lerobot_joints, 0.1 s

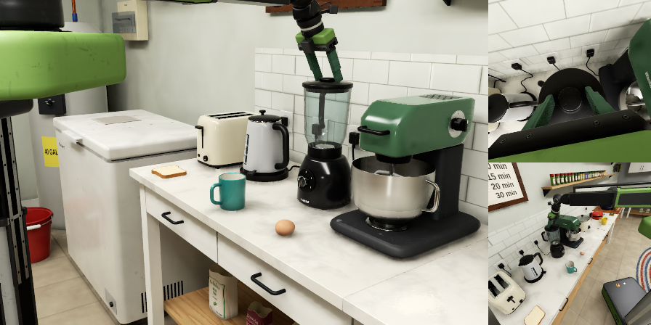R joints -61 250 -6 -62 -166, 506 778 386, 31 35 -88, 75 -66 0, 68. Torso joints 898. Camera 534 -661 506, -18 95 -26, 98 19 0
{"j1.pos": -60.7, "j2.pos": 249.7, "j3.pos": -6.1, "j4.pos": -62.2, "j5.pos": -166.3, "grip.pos": 61, "t1.pos": 897.9}

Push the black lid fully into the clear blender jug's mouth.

{"j1.pos": -60.7, "j2.pos": 248.2, "j3.pos": -6.1, "j4.pos": -62.3, "j5.pos": -166.2, "grip.pos": 61, "t1.pos": 892.3}
